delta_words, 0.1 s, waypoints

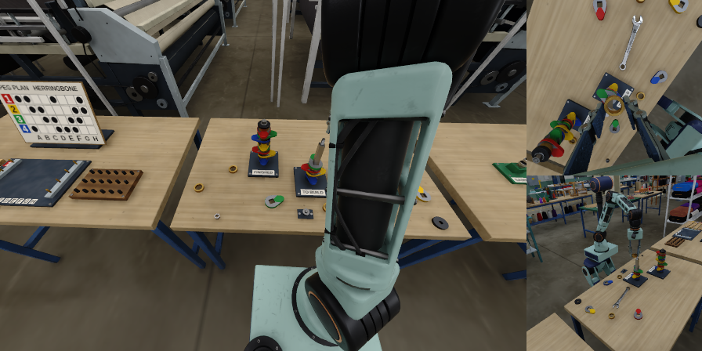R 246 366 481, 0 100 0, 68 0 -73, 40. Base. Camera 1487, 0 78 62, 100 0 0

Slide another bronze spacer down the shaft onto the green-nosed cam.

R left 8 up 3 away 1 tipaway 0 close 4 B500500500
